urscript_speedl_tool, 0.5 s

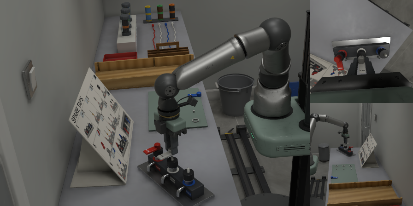R -7 775 1159, 0 100 0, 56 0 -83, 21. Base. Camera 1710, -4 46 89, 100 8 0

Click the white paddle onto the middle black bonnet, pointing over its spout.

speedl(in_tool([-0.001, 0.000, 0.005, 0.00, 0.00, 0.00]), a=5)
rq_move(255)
set_base([0.000, 0.000, 0.000])
